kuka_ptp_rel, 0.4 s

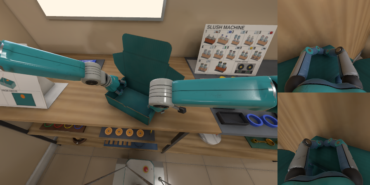R joints 43 15 -82 81 18 -78 -25, 414 -75 835, 44 -13 -89, -29 91 -28, 16, tips 0 -9 119, 10 0 120, 0 20 118, -18 0 119. L joints 50 30 -89 69 33 -26 -79, 523 136 826, 48 -31 -82, 85 38 36, 11, tips 0 7 118, 8 0 119, 0 -18 118, -20 0 121. Torso joints 630. Base. Head 4 49. Camera 153 5 1221, 65 4 -76, 7 -100 0

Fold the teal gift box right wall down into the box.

R: PTP_REL {A1 -0.05, A2 0.20, A3 0.01, A4 0.39, A5 -0.03, A6 -0.16, A7 0.05}
R: GRIP(42.7)
R: SET_thumb({thumb_x 0.0, thumb_y -17.6, thumb_z 4.8})
R: SET_index({index_x 17.3, index_y 0.0, index_z 3.7})
R: SET_middle({middle_x 0.0, middle_y 11.1, middle_z 4.2})
R: SET_ring({ring_x -10.4, ring_y 0.0, ring_z 3.7})
L: PTP_REL {A1 -0.01, A2 -0.01, A3 0.02, A4 0.03, A5 -0.04, A6 -0.05, A7 0.02}
L: GRIP(0.5)
